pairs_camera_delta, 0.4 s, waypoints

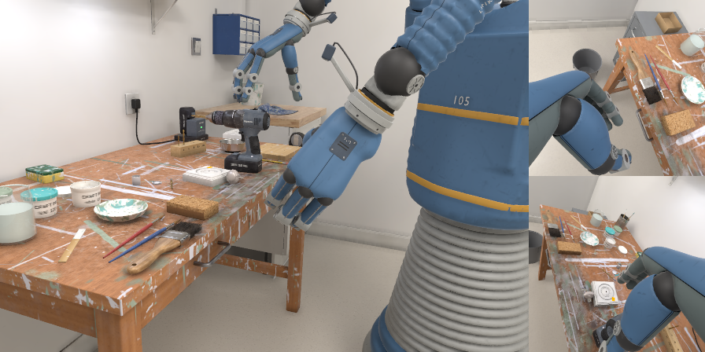R 21 -250 1292, -3 96 27, -91 8 -41, 154, tips 26 -17 196, 37 167 199, 7 168 200, -22 168 194. L 45 28 858, -33 41 85, 48 -70 53, 53, tips 27 -32 198, 37 -109 200, 7 -113 200, -22 -113 194. Camera 480, 3 -96 -27

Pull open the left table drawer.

R: position x=+0 y=+1 z=+1 rotation rx=+0.1 ry=+0.0 rz=+0.0 | L: position x=-12 y=+58 z=+16 rotation rx=+22.5 ry=-16.3 rz=-3.5 grip=-18 thumb thumb_x=+0 thumb_y=-8 thumb_z=-1 index index_x=+0 index_y=+8 index_z=-1 middle middle_x=+0 middle_y=+8 middle_z=-1 ring ring_x=+0 ring_y=+9 ring_z=+0
